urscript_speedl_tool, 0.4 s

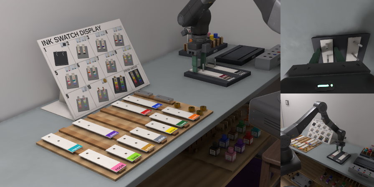R 235 530 1594, 0 100 0, 70 0 72, 47. Base. Camera 566, -2 37 93, 100 4 0

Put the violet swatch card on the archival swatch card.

speedl(in_tool([-0.002, -0.018, -0.108, 0.00, 0.00, 0.00]), a=5)
rq_move(147)
set_base([0.000, 0.000, 0.000])
